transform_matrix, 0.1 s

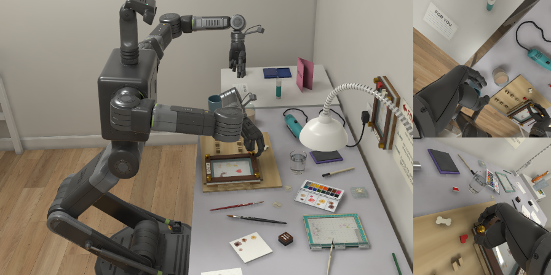R 457 0 53, -1 0 -100, 67 -74 0, 32, tips 15 23 124, 24 70 125, 6 71 125, -10 40 65, -22 41 57. L 421 401 201, -9 -88 -47, -5 -46 88, 23, tips 15 -27 124, 24 -66 125, 6 -66 125, -10 -40 66, -21 -39 59. Base. Camera 381 -1607 1117, -5 85 -53, 100 3 -5
right matrix: 0.739 0.673 -0.005 0.457 0.673 -0.739 -0.002 0.000 -0.005 -0.002 -1.000 0.053; gripper: 0.032; thumb: 0.015 0.023 0.124; index: 0.024 0.070 0.125; middle: 0.006 0.071 0.125; ring: -0.010 0.040 0.065; little: -0.022 0.041 0.057
left matrix: 0.995 -0.050 -0.092 0.421 -0.104 -0.465 -0.879 0.401 0.001 0.884 -0.467 0.201; gripper: 0.023; thumb: 0.015 -0.027 0.124; index: 0.024 -0.066 0.125; middle: 0.006 -0.066 0.125; ring: -0.010 -0.040 0.066; little: -0.021 -0.039 0.059
base: 0.000 0.000 0.000

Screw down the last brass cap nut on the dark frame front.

right matrix: 0.715 0.699 -0.006 0.457 0.699 -0.715 -0.003 -0.001 -0.006 -0.002 -1.000 0.054; index: 0.024 0.069 0.125; ring: -0.010 0.040 0.066; little: -0.021 0.040 0.058
left matrix: 0.995 -0.049 -0.092 0.421 -0.105 -0.465 -0.879 0.401 0.000 0.884 -0.467 0.202; gripper: 0.024; little: -0.022 -0.039 0.059
